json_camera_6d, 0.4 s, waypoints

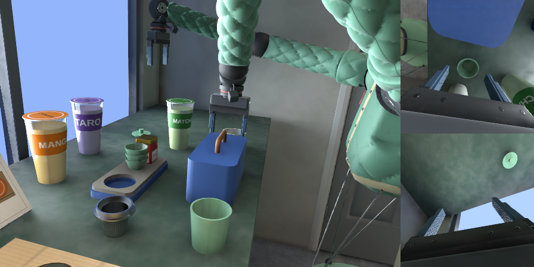R -178 -302 1211, -6 95 29, -40 24 -89, 110. L 81 5 873, -7 96 29, -96 -14 24, 82. Camera 327, 6 -96 -29
{"right": {"position": [-0.178, -0.302, 1.211], "rotation": [0.916, 0.169, -0.363, -0.396, 0.244, -0.885], "gripper": 0.110}, "left": {"position": [0.081, 0.005, 0.873], "rotation": [-0.266, 0.258, -0.929, -0.961, -0.142, 0.236], "gripper": 0.082}}

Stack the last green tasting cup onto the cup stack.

{"right": {"position": [-0.178, -0.302, 1.212], "rotation": [0.916, 0.171, -0.363, -0.396, 0.242, -0.885], "gripper": 0.110}, "left": {"position": [0.076, 0.038, 0.884], "rotation": [-0.267, 0.264, -0.927, -0.962, -0.134, 0.239], "gripper": 0.082}}
